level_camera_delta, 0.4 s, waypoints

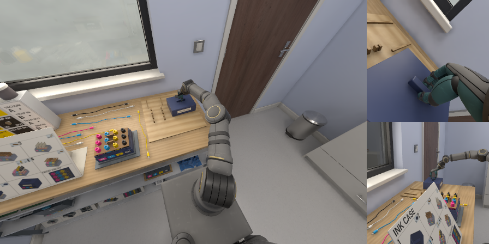R -19 619 726, 0 100 1, -36 -1 93, 9, tips 13 27 105, 19 48 106, 5 49 105. Base. Camera 710, 0 78 63, 100 0 0

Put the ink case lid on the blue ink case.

R498448498500500500491t502519493i498489496m500492496 B500500500
